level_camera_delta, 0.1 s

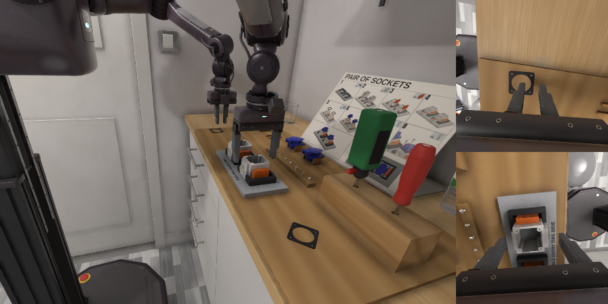R 79 236 515, 0 100 0, -95 0 -30, 90. L -16 267 914, 0 100 0, 93 0 37, 23. Base. Camera 317, 2 41 91, 100 -5 0

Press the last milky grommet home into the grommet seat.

R500518500500500500500 L500500500 B500500500
